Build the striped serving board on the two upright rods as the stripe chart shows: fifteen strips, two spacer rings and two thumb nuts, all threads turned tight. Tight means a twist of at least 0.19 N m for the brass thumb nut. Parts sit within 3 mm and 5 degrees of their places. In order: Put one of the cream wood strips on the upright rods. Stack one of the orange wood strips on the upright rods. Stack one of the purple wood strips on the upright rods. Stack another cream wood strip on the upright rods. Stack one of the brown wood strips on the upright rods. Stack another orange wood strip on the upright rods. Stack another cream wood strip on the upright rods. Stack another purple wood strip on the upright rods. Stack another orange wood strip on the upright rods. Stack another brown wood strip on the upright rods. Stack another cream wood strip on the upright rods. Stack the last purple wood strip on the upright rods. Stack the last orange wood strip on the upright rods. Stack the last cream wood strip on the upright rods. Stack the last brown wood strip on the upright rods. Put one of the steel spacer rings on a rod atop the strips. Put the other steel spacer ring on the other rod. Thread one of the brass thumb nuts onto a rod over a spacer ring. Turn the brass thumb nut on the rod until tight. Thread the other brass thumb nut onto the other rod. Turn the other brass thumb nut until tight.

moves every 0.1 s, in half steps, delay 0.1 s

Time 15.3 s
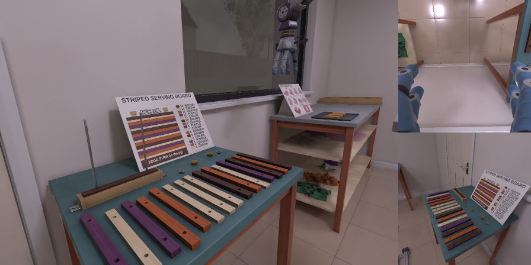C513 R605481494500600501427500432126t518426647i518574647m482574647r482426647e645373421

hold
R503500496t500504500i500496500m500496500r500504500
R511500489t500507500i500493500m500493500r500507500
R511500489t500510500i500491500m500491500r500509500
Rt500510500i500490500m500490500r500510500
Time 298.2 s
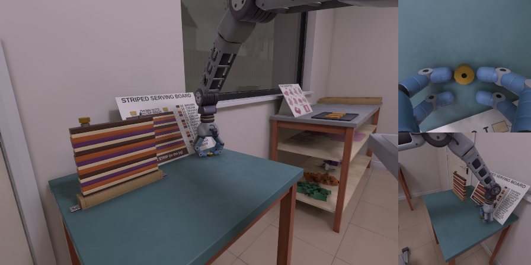C513 R508568452500600500406500467030t519477631i518523630m482523631r482477631e539441390

R500500500
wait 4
R500502500
hold
hold
Rt500503500i500497500m500497500r500503500
Rt500506500i500494500m500495500r500505500
Rt500504500i500495500
Rt500503500i500495500m500495500r500505500
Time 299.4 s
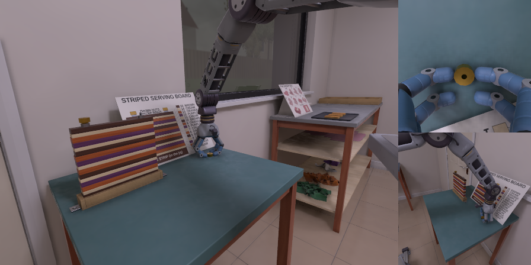C513 R508569452500600500406500467023t519481631i518520630m482520630r482481630e538442390

Rt500497500i500501500m500495500r500505500
Rt500498500i500499500m500499500r500500501
Rt500501499i500496499m500498499r500502499
Rt500506498i500491497m500494497r500506497
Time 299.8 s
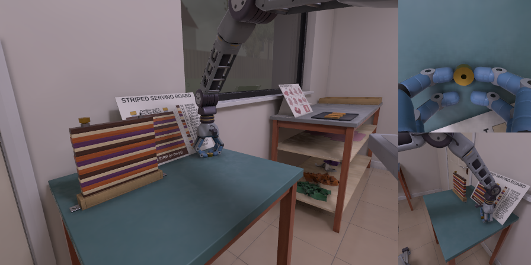C513 R508569452500600500406500467023t519480630i518519630m482516630r482485630e538442390

Rt500507497i500489495m500492496r500508496
hold
Rt500507497i500490495m500495498r500505498
Ri500490496
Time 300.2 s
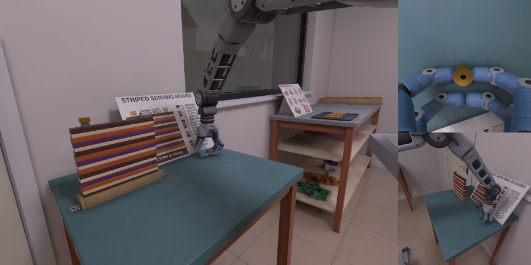C513 R508569452500600500406500467019t519482630i518516630m482508626r482492626e538442390

Rm500498500r500502500
hold
hold
R500478500
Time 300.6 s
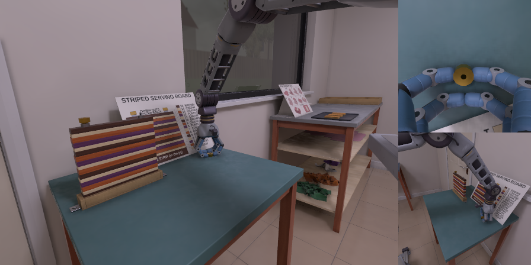C513 R508569452500600500406500467018t519482630i518516630m482507627r482493627e538442390

R497454496500496500500
R484430484500480500500
R468418468500462500500
R456412455500448500500
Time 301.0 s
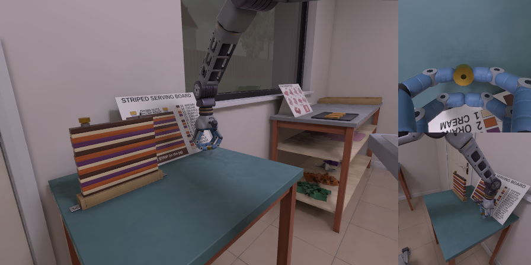C513 R506558450500600500409500458018t519482630i518517630m482507627r482493627e538435388

R451414448500440500500
R446416444500436500500
R446416444498434500500
R446418444498436500500
